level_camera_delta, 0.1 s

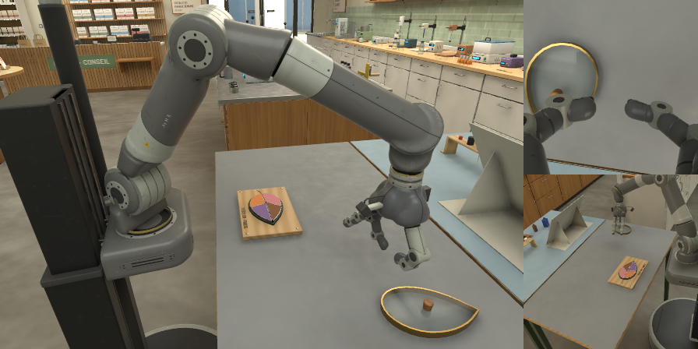R 262 474 565, -1 100 1, -33 -1 94, 30, tips 0 -28 158, 30 122 160, 0 25 160, -30 123 159. Base. Camera 570, -1 44 90, 100 3 0

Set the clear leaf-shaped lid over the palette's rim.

R535504457499518499501t500500501i500503498m500500499r500503497
